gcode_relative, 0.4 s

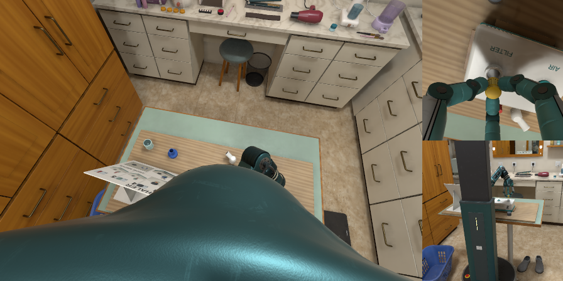R 286 -156 159, 0 0 -100, 28 96 0, 16, tips 0 -16 152, 15 8 152, -14 8 152. Base. Head 9 63. Camera 91 10 894, 45 7 -89, 15 -99 0

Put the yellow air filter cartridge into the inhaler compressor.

G91 G1 X-1.2 Y1.4 Z-1.4 A0.1 B-0.4 C-0.3 S1.1
